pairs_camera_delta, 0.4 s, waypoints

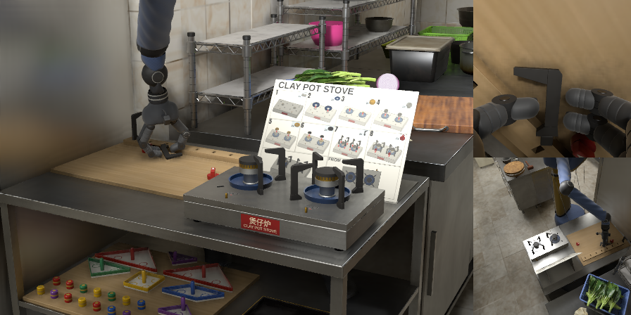R -220 -15 2273, 8 88 46, -95 21 -23, 28, tips 0 -26 158, 15 24 160, -15 24 160. Base. Camera 1450, -2 -96 -29

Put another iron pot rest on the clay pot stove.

position x=+0 y=+2 z=+1 rotation rx=+0.1 ry=+0.1 rz=+0.0 grip=-6 thumb thumb_x=+0 thumb_y=+4 thumb_z=+0 index index_x=+0 index_y=-5 index_z=+0 middle middle_x=+0 middle_y=-5 middle_z=+0 | base forward=+0 left=+0 turn_left=+0.0
